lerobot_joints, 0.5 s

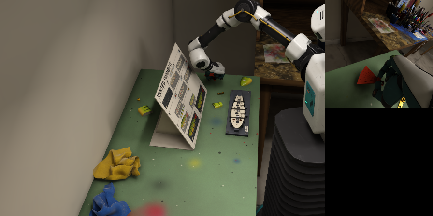R joints -49 130 78 -70 77 -14, 345 -543 28, 1 -21 -98, -94 -34 6, 1, tips 18 34 106, 19 57 108, 6 44 66, -9 41 59, -21 41 53. Torso joints 270. Base. Camera 660 1142 1226, -2 -78 -63, -100 7 -5
{"j1.pos": -48.7, "j2.pos": 129.7, "j3.pos": 77.9, "j4.pos": -70.0, "j5.pos": 77.3, "j6.pos": -13.8, "grip.pos": 1, "thumb_x.pos": 17.7, "thumb_y.pos": 33.8, "thumb_z.pos": 106.3, "index_x.pos": 18.6, "index_y.pos": 56.8, "index_z.pos": 108.1, "middle_x.pos": 6.5, "middle_y.pos": 43.6, "middle_z.pos": 65.7, "ring_x.pos": -9.5, "ring_y.pos": 40.6, "ring_z.pos": 58.8, "little_x.pos": -21.4, "little_y.pos": 40.5, "little_z.pos": 53.4, "t1.pos": 269.7, "forward.pos": 0.0, "left.pos": 0.0, "turn_left.pos": 0.0}

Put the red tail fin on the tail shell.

{"j1.pos": -46.3, "j2.pos": 129.2, "j3.pos": 78.7, "j4.pos": -70.9, "j5.pos": 79.4, "j6.pos": -14.0, "grip.pos": 0, "thumb_x.pos": 18.5, "thumb_y.pos": 36.9, "thumb_z.pos": 105.0, "index_x.pos": 19.5, "index_y.pos": 53.3, "index_z.pos": 106.6, "middle_x.pos": 6.5, "middle_y.pos": 44.6, "middle_z.pos": 64.7, "ring_x.pos": -10.5, "ring_y.pos": 41.5, "ring_z.pos": 57.8, "little_x.pos": -21.2, "little_y.pos": 40.8, "little_z.pos": 53.0, "t1.pos": 269.7, "forward.pos": 0.0, "left.pos": 0.1, "turn_left.pos": 0.0}
